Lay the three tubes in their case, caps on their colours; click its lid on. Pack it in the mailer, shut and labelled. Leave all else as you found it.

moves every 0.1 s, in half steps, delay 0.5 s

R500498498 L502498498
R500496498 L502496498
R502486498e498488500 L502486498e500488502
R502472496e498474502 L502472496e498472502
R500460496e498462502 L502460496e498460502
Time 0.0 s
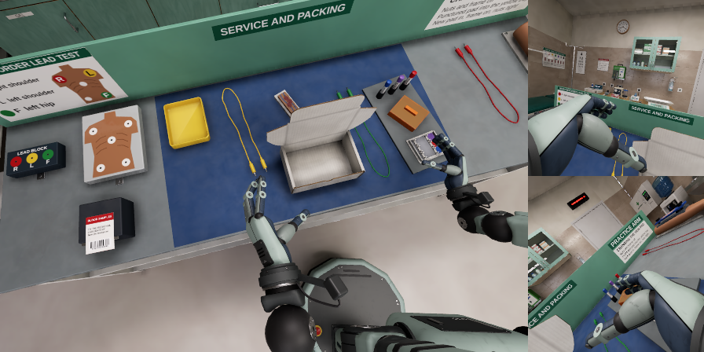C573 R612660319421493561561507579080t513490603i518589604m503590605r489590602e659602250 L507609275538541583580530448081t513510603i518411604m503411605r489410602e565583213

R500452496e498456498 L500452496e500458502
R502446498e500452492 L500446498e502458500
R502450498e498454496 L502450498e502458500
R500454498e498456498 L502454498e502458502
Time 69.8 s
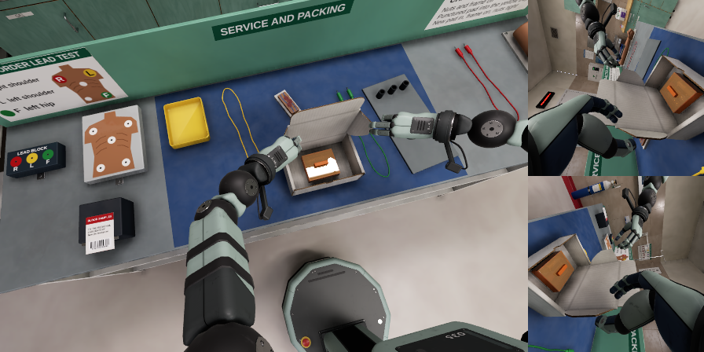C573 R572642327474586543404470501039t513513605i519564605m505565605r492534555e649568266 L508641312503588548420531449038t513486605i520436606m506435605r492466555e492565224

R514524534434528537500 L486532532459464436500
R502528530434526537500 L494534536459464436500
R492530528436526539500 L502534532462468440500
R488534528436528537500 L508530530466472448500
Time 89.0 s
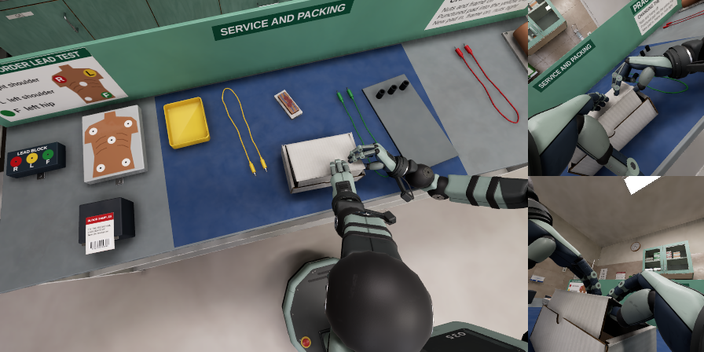C573 R560670316405531496472423558003t510529604i519544605m506548604r492536547e655636280 L554671296522597513512511401081t513529591i518392592m503392593r490391590e525566240

R536498504t503496500i500511500m499507501r500499504
R548494506t504497501i500508501r500499504
R552488510494500498500i500502501m499501501r500499505 L498500496
R554468516480500496500t501501500m500498500r500499504 L494506492
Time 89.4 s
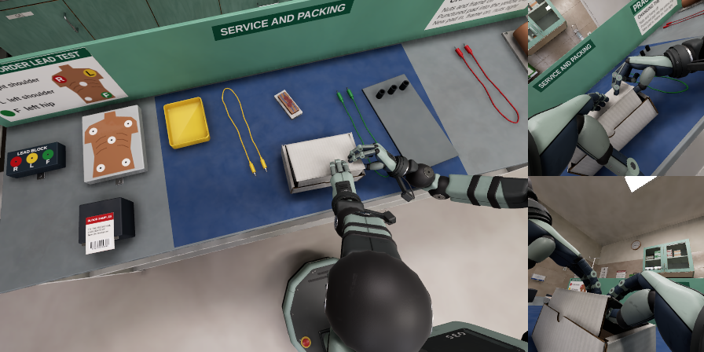C573 R560670316405532495471425559009t509526604i520546605m506550604r492536547e655636280 L554671297522597513512511401081t513529591i518392592m503392593r490391590e525566240

R552448522470498490500m500498500r500499503 L490514488
R540436532476494474500t499502500r500500502 L486520484
R524440534492490460500e526400492 L484522484m499501501
R498462530516484452500e494414500 L486522486m499502501r499502501
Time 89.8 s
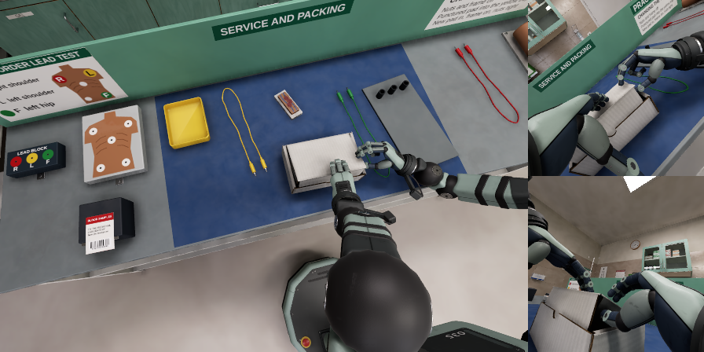C573 R567670318406533495471425559023t512522604i520556605m506557605r492535551e659634279 L554671297522597513512511401081t513529591i518392592m503392593r490391590e525566240

R478484522536480448500 L488522490
R468494520544478448500 L488522490m499502502r498502501
R466494520546478448500 L490518492m499502502
R466496516546478450500 L494508494
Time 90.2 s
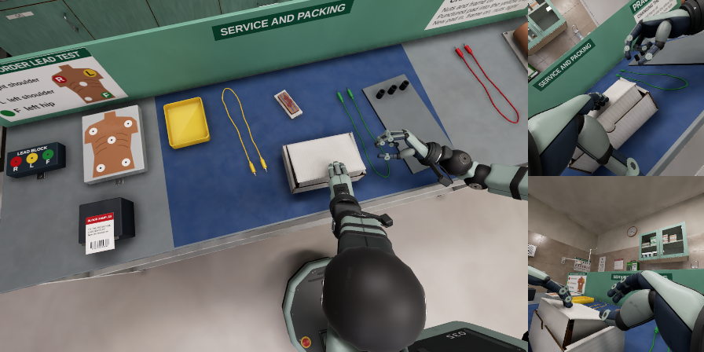C573 R578663322408537489466436569021t513522604i520556605m505556605r492534555e669620276 L553673296522597513511511401081t513529591i518392592m504391592r490390589e524567241

R470496514542480454500
R478496510530486466500 Lr501500500
R486496504520490478500 Lm499502501
R494500500510496488500 Lr501499500
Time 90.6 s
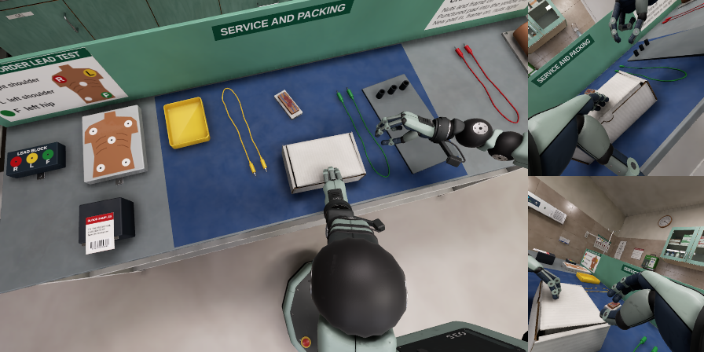C573 R577657329432572489434445551020t513523604i520556605m505556605r492534555e664602277 L550678293522597513511511401081t513529591i518392592m504391592r490392590e522570244

hold
R500498498500500500500 Lm499502500
hold
hold
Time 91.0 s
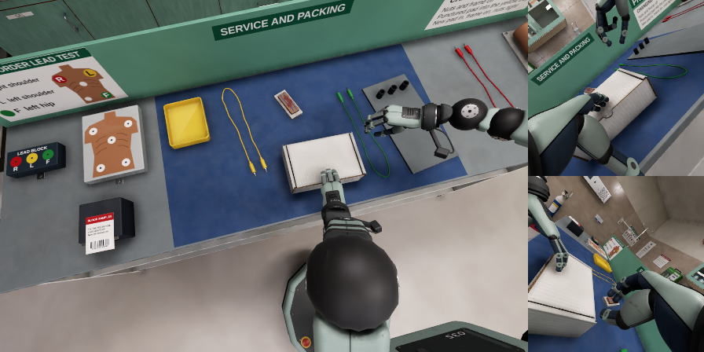C573 R571657333459591505412459526020t513523604i520556605m505556605r492534555e651589278 L549679293523597513511511401081t513529591i518392592m504392593r489392590e521571244

hold
hold
R496500496 L498502498
hold
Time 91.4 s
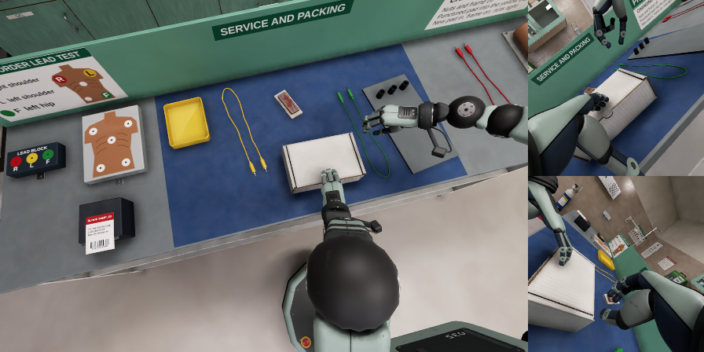C573 R571657333464593509410463522020t513523604i520556605m505556605r492534555e649587278 L549679293522597513512511401081t513529591i518392592m503392593r490391590e522571244

Lm500500501
R498498498
hold
Li500501501m500501501r500502501
L498490498t500497503i500504503m500504503r500505504
L498476500t500493506i500508506m500507506r500508506
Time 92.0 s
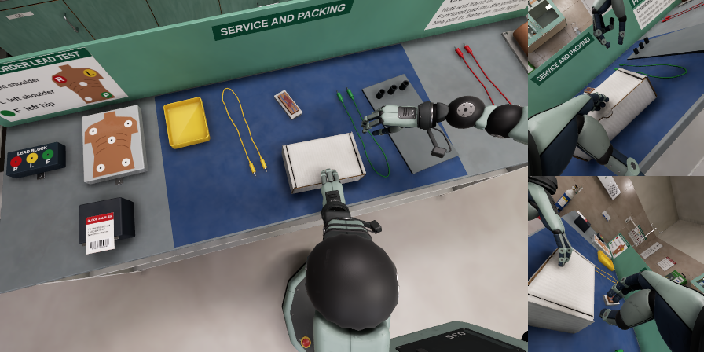C573 R570657333464593509410463522020t513523604i520556605m505556605r492534555e648587278 L549679293522597513511511401081t513529591i518392592m503392593r490391590e521571245

L490458516t500490507i500510507m500510507r500510507
L478446536t500491506i500511507m500511507r500511507
L464442556t500493504i500511507m500511506r500511506
L457448570t500495503i500511506m500511504r500511504
L460460562t500495503i500511504m500511502r500511502
L472472544t500494503i500511502m500511501r500511501
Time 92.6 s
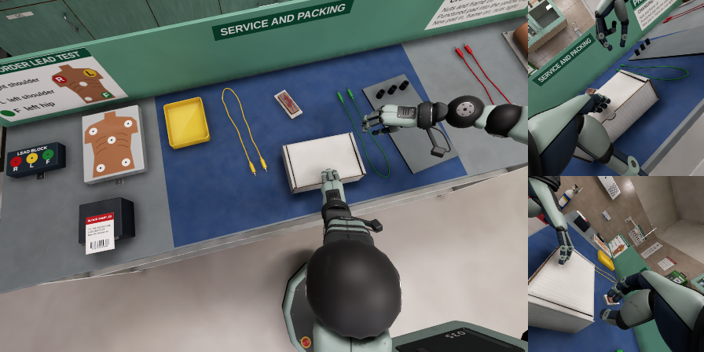C573 R570657334464593509410463522020t513523604i520556605m505556605r492534555e648587278 L549677293522597513512511401081t513526594i518396595m503396596r490396594e521569243

L486484522t500493503i500511500m500510500r500510500
Lt500491502m500510500r500510500
Lt500490501m500511500r500510500
L500500498t500490500i500503499m500511500r500511500
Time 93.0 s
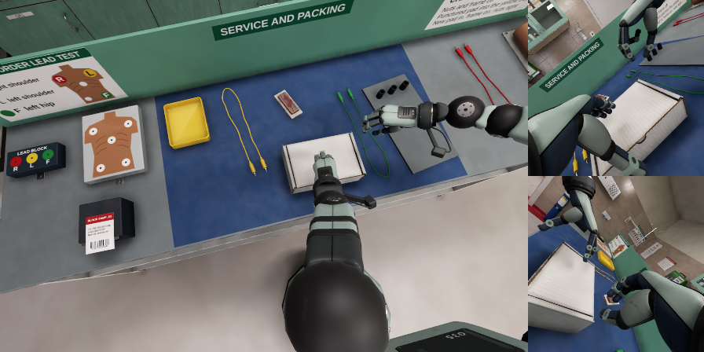C573 R570657333464593509410463522020t513523604i520556605m505556605r492534555e648587278 L542665306523597513512511401081t513515601i518411604m503411605r490412602e515565238

Lt500490500i500507500m500511500r500510500
Lt500490500i500510500m500505500r500505500
Lt500489500i500505500m500504500r500504500
Lt500489500i500505500
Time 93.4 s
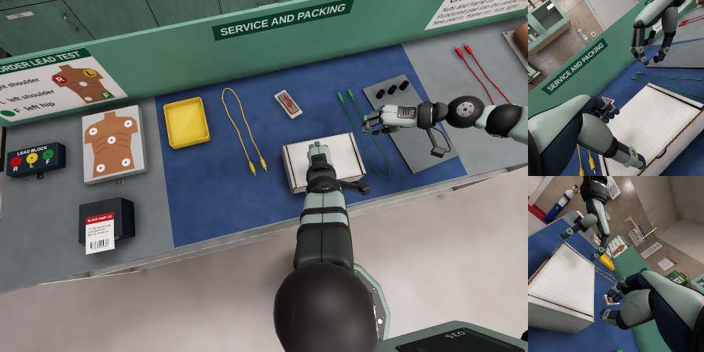C573 R570657333464593509410463522020t513523604i520556605m505556605r492534555e648587278 L539662311523597513512510401069t513506604i517425606m503425605r490425602e513565237

R504498498 Lt500497500i500502500 B500501500
R506498498 Lt501490499i500508499m500504499 B500503500
R508498500 Lt500499500i500502500m499500500 B500505500
R510498500 Lt500497500i500502500m500501500 B500506500
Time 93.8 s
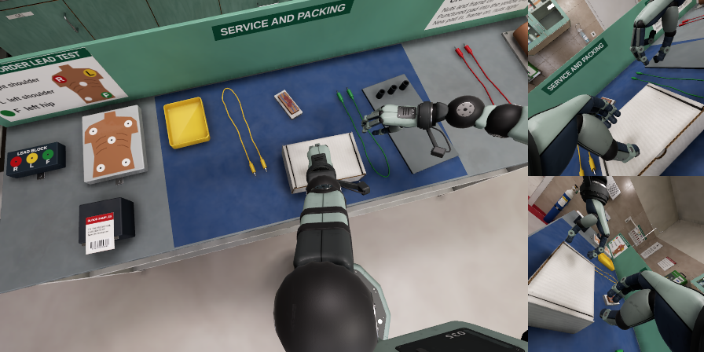C573 R570657334464593509410463522020t513523604i520556605m505556605r492534555e648587278 L539662311523597513512511401047t513494604i517433605m504436605r490435602e513565238

R512498502 Lt499501500i500498500m500498500 B500508500
R516498502 Lm500499500 B500509500
R520498502 B500510500
R522498502 B500511500
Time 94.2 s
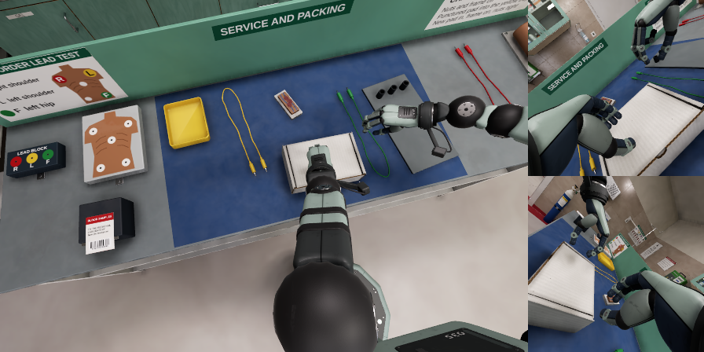C573 R571657333464593509410463522020t513523604i520556605m505556605r492534555e648587278 L538662311522597513512511401032t513484604i517439605m504439605r490437602e513565237

R524498504 B500513500
R524498504 B500514500
R526498504 B500515500
R528498504 B500515500
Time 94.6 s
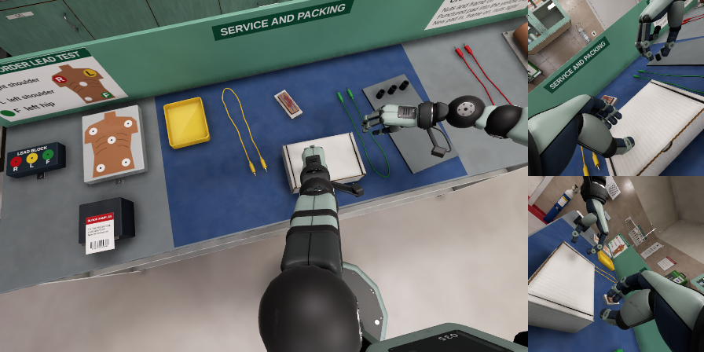C573 R571657334464593509410463522020t513523604i520556605m505556605r492534555e647588277 L535662310523597513512511401034t512484604i517438605m503438605r490437602e510565237

R530498504 B500516500
R532498504 B500516500
R532498506 B500517500
R530500504 B500517500
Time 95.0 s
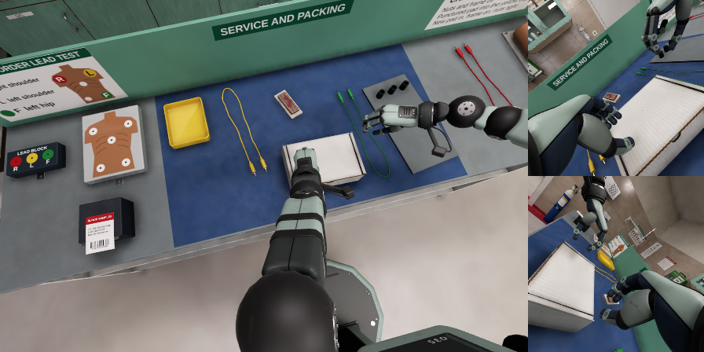C573 R571657334464593509410463522020t513523604i520556605m505556605r492534555e645588275 L530662309522597513512511401034t512484604i517437605m503438605r490437602e505565235

R530500504 B500517500
R530498506 B500516500
R530498506 B500516500
R532500504 B500516500
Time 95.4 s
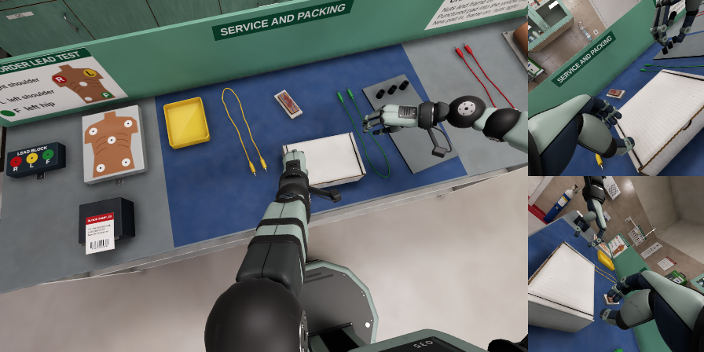C573 R571657334464593509410463522020t513523604i520556605m505556605r492534555e641589273 L523662307523597513512511401034t512484604i517437605m503438605r490437602e498565234

R530498504 B500515500
R526498504 B500514500
R524498504 B500513500
R524498502 B500512500
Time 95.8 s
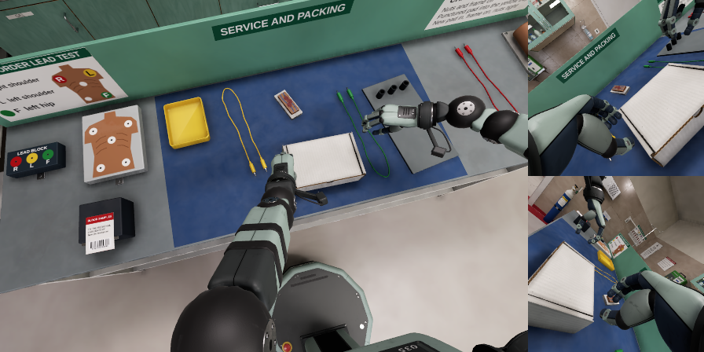C573 R570657334464593509410463522020t513523604i520556605m505556605r492534555e638590270 L516662305523597513512511401034t512484604i517437605m503438605r490437602e491565232

R520498502 B500511500
R518498502 B500510500
R516498502 B500509500
R512498500 B500507500
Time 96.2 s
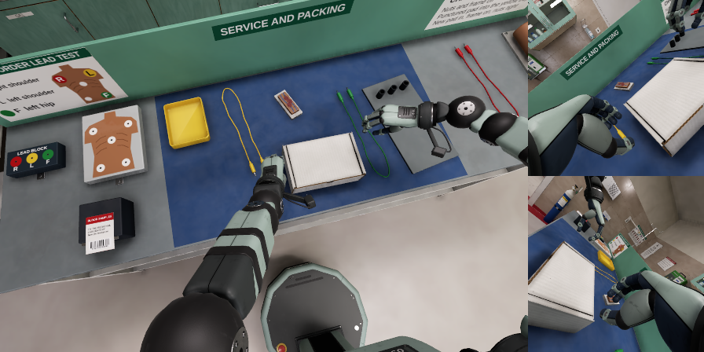C573 R571657334464593509410463522020t513523604i520556605m505556605r492534555e634591268 L509662304523597513512511401034t512484604i517437605m503438605r490437602e485565230

R508498498 B500506500
R506498498 B500504500
R504498498 B500503500
R502498498
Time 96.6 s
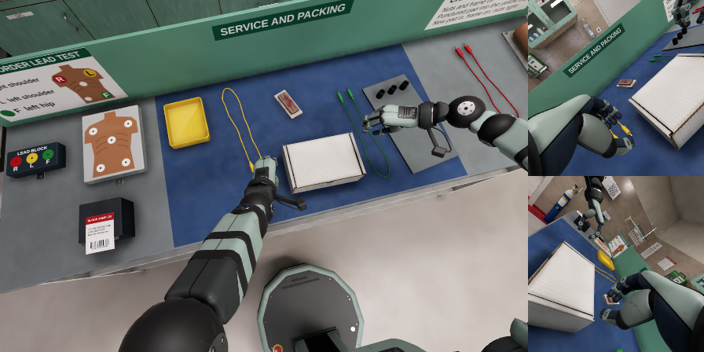C573 R571657334464593509410463522020t513523604i520556605m505556605r492534555e631592266 L505662303523597513512511401034t512484604i517437605m503438605r490437602e480565229

hold
hold
L496498496
L482496492502492494500
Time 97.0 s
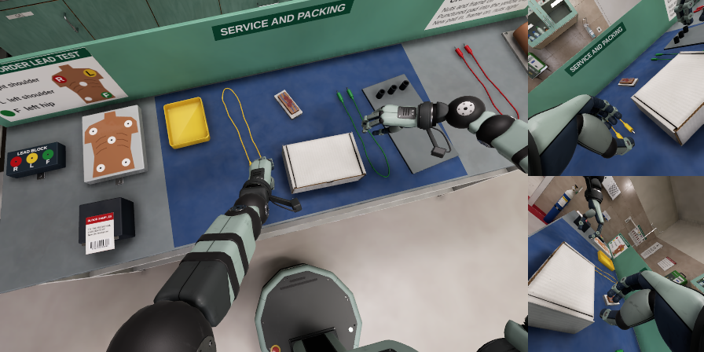C573 R570657333464593509410463522020t513523604i520556605m505556605r492534555e630593265 L503662302523597513512511401034t512484604i517437605m503438605r490437602e477565229

L464492486504484486500
L432486475508470476500
L406482465512458468500
L392480461514452464500
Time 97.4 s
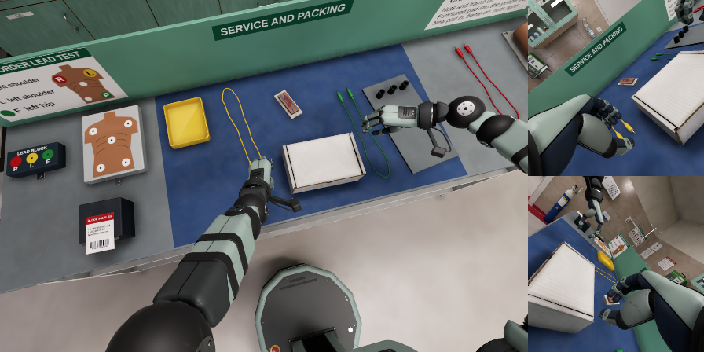C573 R571657334464593509410463522020t513523604i520556605m505556605r492534555e629593265 L503662302522597513512511401034t512484604i517437605m503438605r490437602e477565229

L388480459514448460500
L388480459514448460500
L390480461514448460500
L390482459512448460500
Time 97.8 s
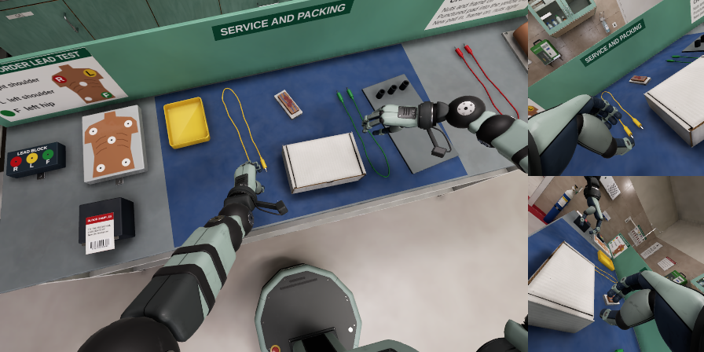C573 R571657334464593509410463522020t513523604i520556605m505556605r492534555e629593265 L493660299532592521529512405034t512484604i517437605m503438605r490437602e469564225

L394484457510450458500
L394490455506452454500
L394498449502454450500
L396506445496460446500e471520426
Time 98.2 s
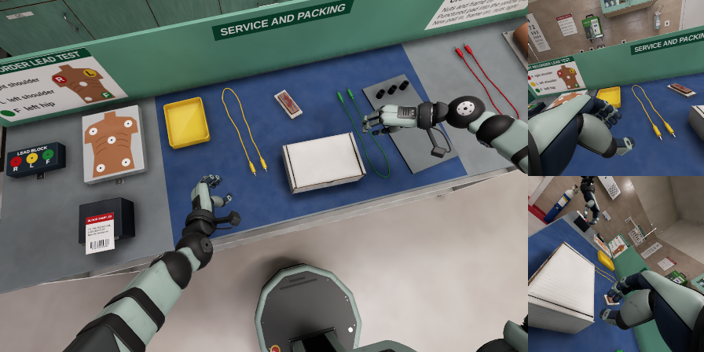C573 R570657333464593509410463522020t513523604i520556605m505556605r492534555e629593265 L469655291544577546565507424034t512484604i517437605m503438605r490437602e450566211

L402512443492466440500e496498456
L402518439487468436500e512484488
L403520437485470436500e510488506
L403522437485472436500e500502518
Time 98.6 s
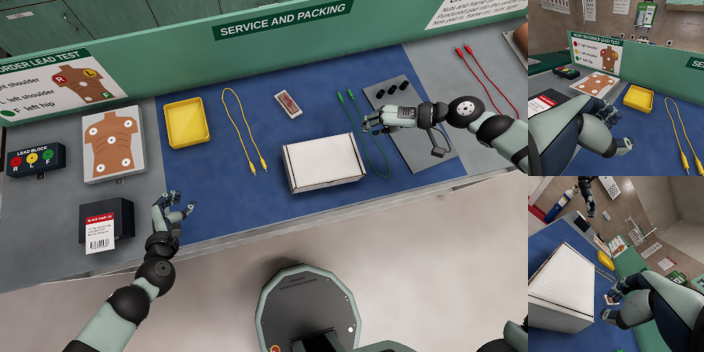C573 R570657333464593509410463522020t513523604i520556605m505556605r492534555e629593265 L446652283546558567587484453034t512484604i517437605m503438605r490437602e436571193

L403524435485472434500e486520522
L403524433485472434500e472542518
L405524433485472434500e460562502
L407524435485472434500e450586470
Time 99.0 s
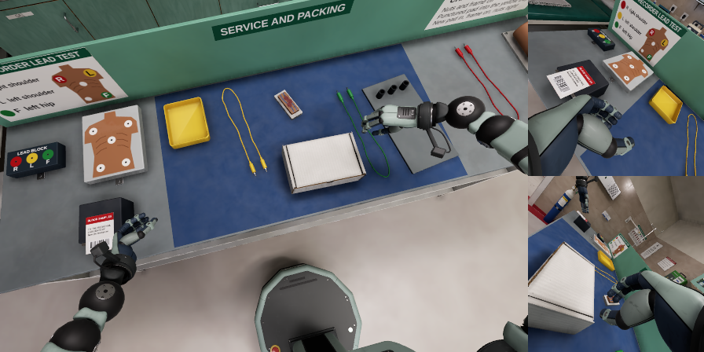C573 R570657333464593509410463522020t513523604i520556605m505556605r492534555e629593265 L424654271550541576579443478034t512484604i517437605m503438605r490437602e434571181

L412528439487474436500
L428548451500480448500
L450568466510486468500
L476564482514492486500
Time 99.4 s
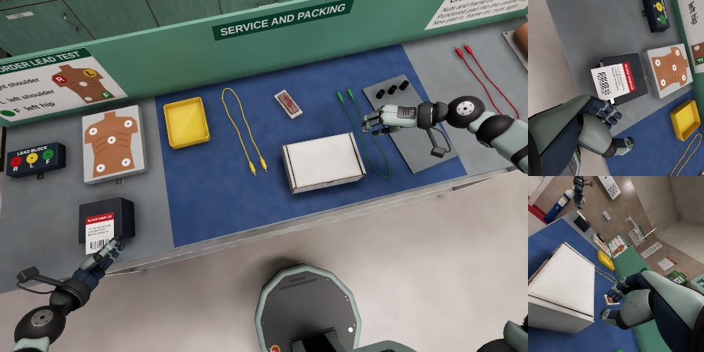C573 R570657333464593509410463522020t513523604i520556605m505556605r492534555e629593265 L402659258549524584545410500034t512484604i517437605m503438605r490437602e431575184

L492544494514496498500
L502518500
hold
hold
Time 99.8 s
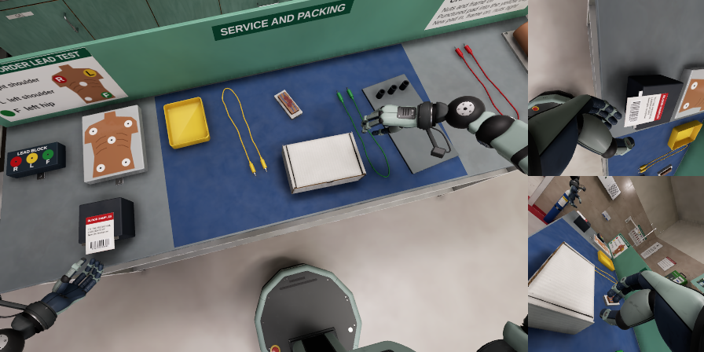C573 R570657333464593509410463522020t513523604i520556605m505556605r492534555e629593265 L385667247542508590503400508034t512484604i517437605m503438605r490437602e421598175

hold
hold
hold
hold
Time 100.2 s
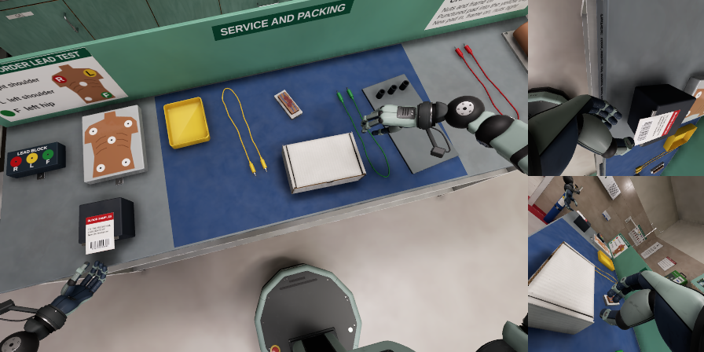C573 R570657333464593509410463522020t513523604i520556605m505556605r492534555e629593265 L382675246540500592500400500034t512484604i517437605m503438605r490437602e419613170

L506496500
L508494500
hold
hold
hold
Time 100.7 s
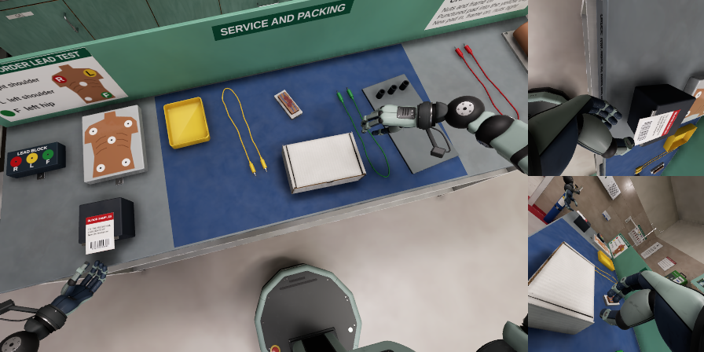C573 R570657333464593509410463522020t513523604i520556605m505556605r492534555e629593265 L382675246540500592500400500034t512484604i517437605m503438605r490437602e419613170

Rt501500500i500501500
Rt517504500i501515501m500507503r500499502
Rt535522491i502535496m500521504r500500517
Rt540539478i502550486m499548498r497527542
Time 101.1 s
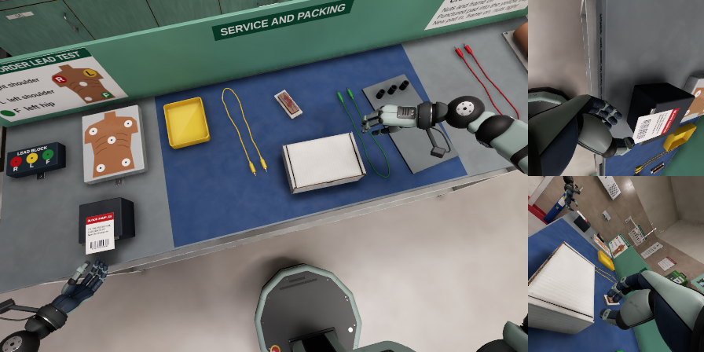C573 R570657333464593509410463522020t513523604i520556605m505556605r492534555e629593265 L383675246540500592500400500034t512484604i517437605m503438605r490437602e419612170

Rt525549466i501544480m498557485r494571535
Rt498546465i500527483m498548477r494584506
Rt491528478i500513488r497560484
Rt494511490i500503498m500507494r500517491
Rt497499501i496488511m500490508
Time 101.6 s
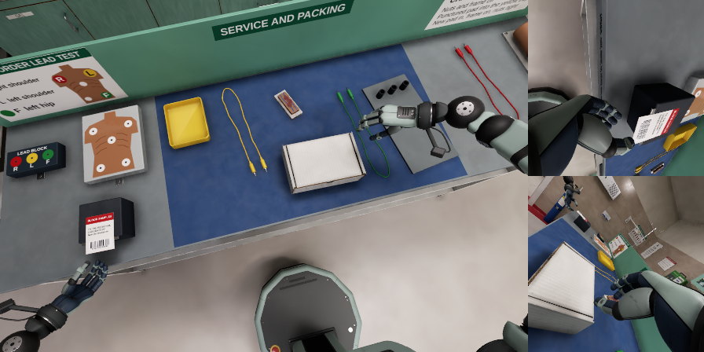C573 R570657333464593509410463522028t539535601i522581605m505571609r492532567e629593265 L383675246540500592500400500034t512484604i517437605m503438605r490437602e419612170

Rt496487508i492461523m499454518r501475513
Rt489475511i492437519m500422498r504436504
Rt479465505i497440508m502429468r505425472
Rt475465498i500465499m503459458r504449456
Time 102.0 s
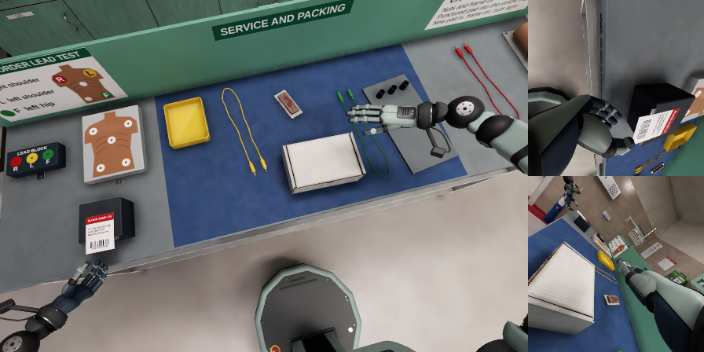C573 R570657333464593509410463522025t551585564i522617585m503627588r485617587e629593265 L383675246540500592500400500034t512484604i517437605m503438605r490437602e419612170

Rt482477495r502483465
Rt489487495i500497499
Rt496496497i500497499m500499497r500500496
Rt497498498i500497499 L504496500t500498500i500502500m500502500r500503500
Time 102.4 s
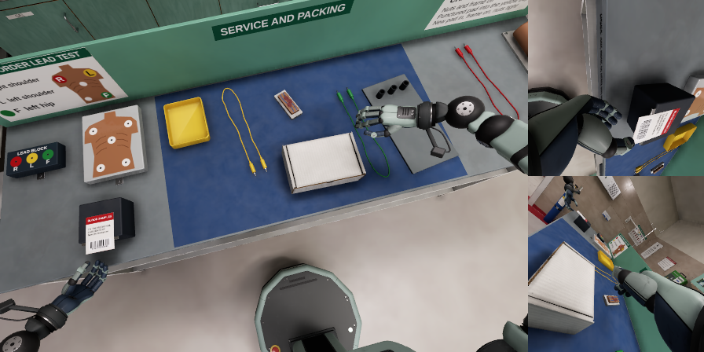C573 R570657333464593509410463522000t542568574i513566608m503561599r489567599e629593265 L383675246540500592500400500034t512484604i517437605m503438605r490437602e419612170

Rt499499499r500500499 L506496508t500496500i500504500m500504500r500505500
Rt499499499 L508496520500498500500m500504500r500505500
Rt499500499 L510494528t500496500i500504500m500504500r500504500
L510492532500498500500t500497500i500504500m500503500
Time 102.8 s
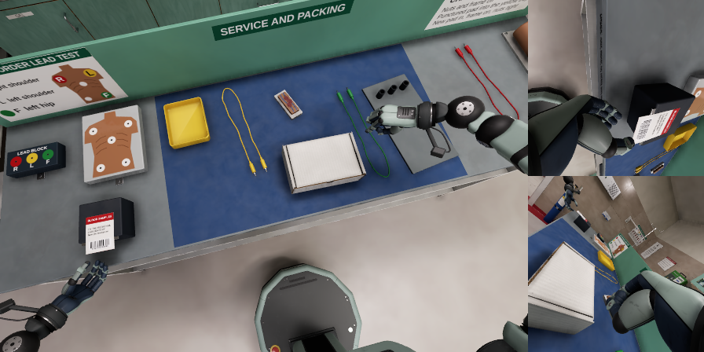C573 R570657333464593509410463522000t520538570i514543605m505537564r492534557e629593265 L383675246540500592500400500034t512484604i517437605m503438605r490437602e419612170

L510492528t500499500i500501500m500500501
L508494520502498502500t501495499i500502500m500501500
Lt500499500i500501500
L504496500t500498500
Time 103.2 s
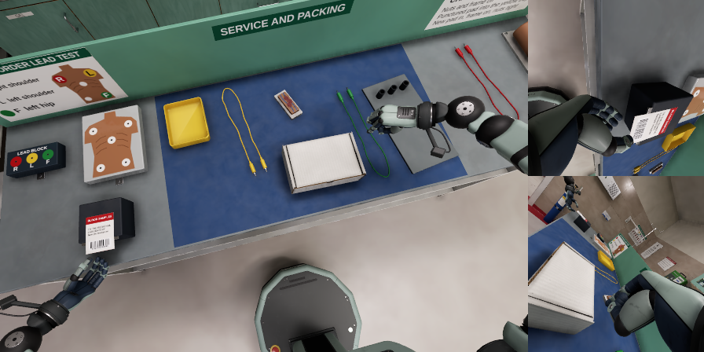C573 R570657333464593509410463522000t519537568i515540604m505536563r491534556e629593265 L384675249540500592500400500027t512481604i517441605m503441605r490442602e419612171

Lt501491498i500505499m500504499r499505500
Lt500500501i500501500m500502500r500502500
Lt500499501i500503501m500504501r500505500
Lt499500501i500502501m500504501r500505500
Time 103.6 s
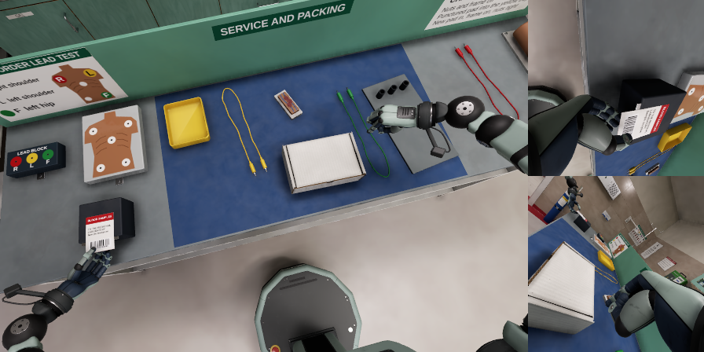C573 R570657333464593509410463522000t518537568i515540604m505536563r492534556e629593265 L385674255539499592500400499021t513477604i517444605m503443605r490444602e419611173

Lt500496500i500504500m500505500r500505500
Lt500495500i500506500m500506500r500506500
Lt500496500i500505500m500506500r500506500
Lt500496500i500506500m500506500r500505500
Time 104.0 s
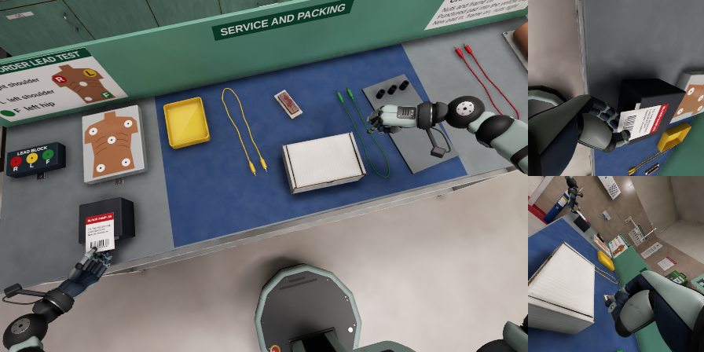C573 R570657333464593509410463522000t518537568i515540604m505536563r492534556e629593265 L385674255539499592500400499015t513474604i517447605m503446605r490447602e419611173

Lt500496500i500506500m500505500
Lt500496500
Lr500501500
Lt501491497i500505498m500503498r500505500
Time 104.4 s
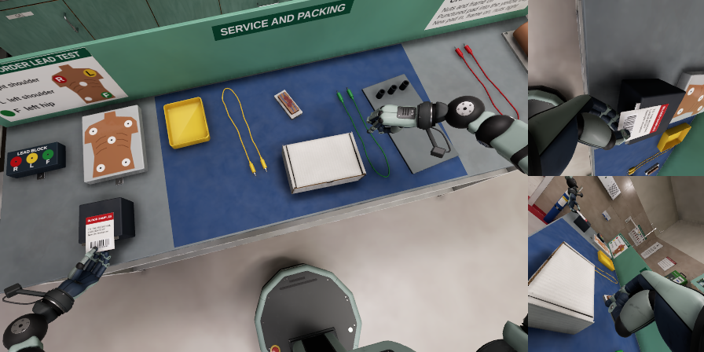C573 R570657333464593509410463522000t518537568i515540604m505536563r492534556e629593265 L385674255539499592500400499006t513470604i517451606m503452606r490454603e419611173

Lt501483493i499509496m501506497
Lt502479490i499512494m501507496
hold
Li499513494m500508496
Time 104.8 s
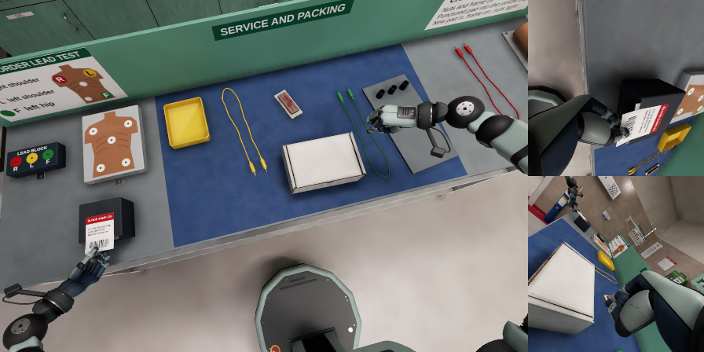C573 R570657333464593509410463522000t518537568i515540604m505536563r492534556e629593265 L385674255538499592500400499000t513468605i517457606m503457606r490457603e419611173

hold
Lm501508496
hold
hold
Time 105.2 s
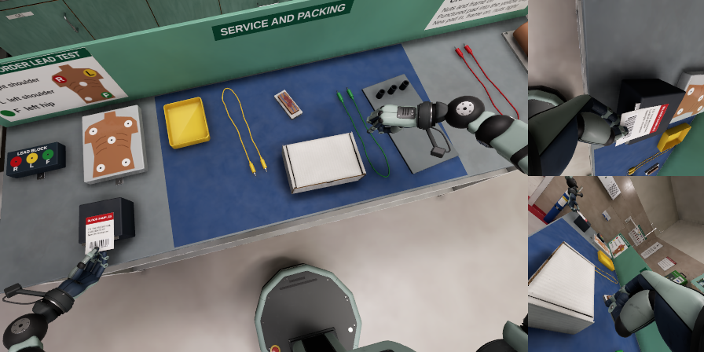C573 R570657333464593509410463522000t518537568i515540604m505536563r492534556e629593265 L385674255539499592500400499000t513465604i517457605m504458606r490462603e419611173

L502492492
L504484486
L506466484
L510446486500500498500
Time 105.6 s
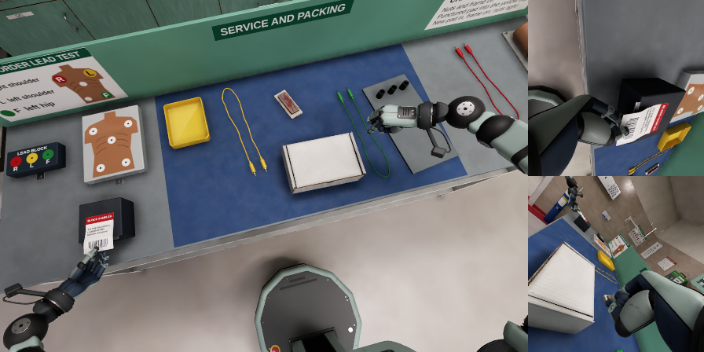C573 R570657333464593509410463522000t518537568i515540604m505536563r492534556e629593265 L385674255539499592500400499000t514466604i522459605m502458605r490462603e419611174

L530440496498500498500e510436514
L556446510e518418536
L580462523496502500500t501479491i494512495m501509495e524416554
L596482533494502498500
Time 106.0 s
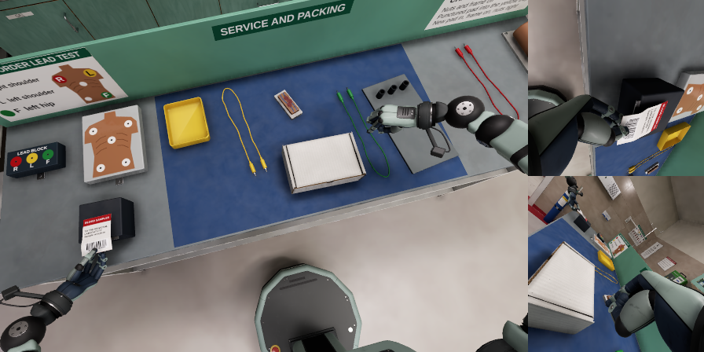C573 R570657333464593509410463522000t518537568i515540604m505536563r492534556e629593265 L385672253538500592500400499000t514466604i522459605m503458606r490462603e419609173

L606494537494500498500
L606496537494500498500
L604496537494500498500
L604498539492502498500
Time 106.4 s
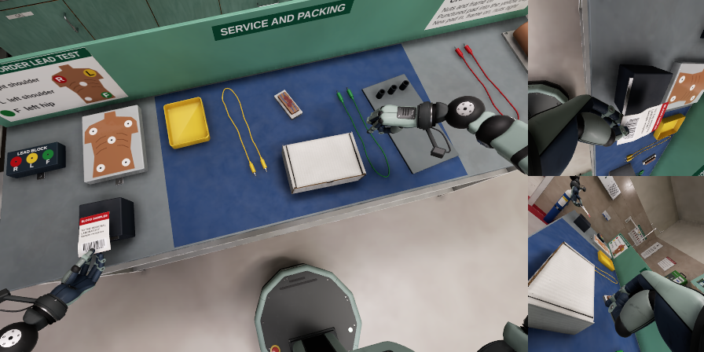C573 R570657333464593509410463522000t518537568i515540604m505536563r492534556e629593265 L393661254538501593500400501000t514466604i522459605m503458606r490462603e421596176

L606498539492502498500
L604496539494500498500t503479490m502509495e534468550
L604496539494500500500
L604498537494500500500
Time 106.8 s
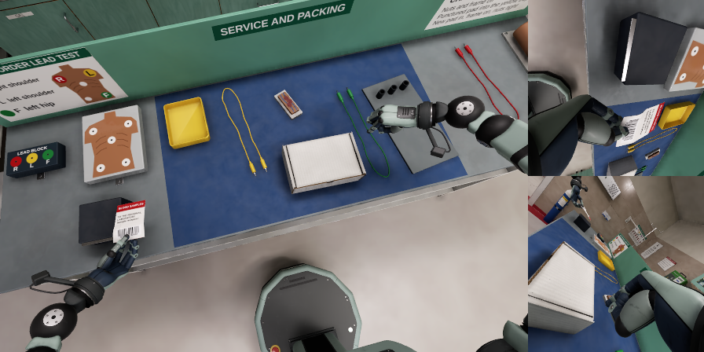C573 R570657333464593509410463522000t518537568i515540604m505536563r492534556e629593265 L415660262538505592498400506000t513466604i519459605m502458606r490462603e428581186

L604496537494502498500
L602496537494502498500
L604498539494500498500
L604498539492500498500
